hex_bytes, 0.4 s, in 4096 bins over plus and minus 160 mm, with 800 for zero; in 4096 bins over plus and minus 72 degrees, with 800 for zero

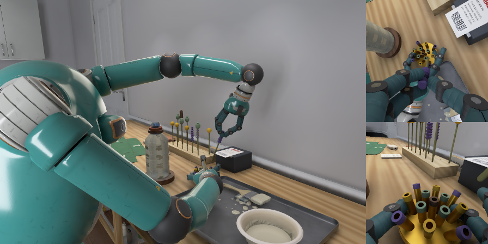R 63 413 968, -7 22 97, 98 -14 10, 72, tips 0 -32 147, 12 75 147, -12 39 147. L 145 237 913, -33 90 29, 94 31 13, 1, tips 0 9 145, 12 -12 146, -12 -7 146. Base. Camera 447, -1 21 98, 100 3 0

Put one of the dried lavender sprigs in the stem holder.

8008008008008008008CF8008008008008008008008008006238568B482683F7F7FFF800800800800800800800800800800800800
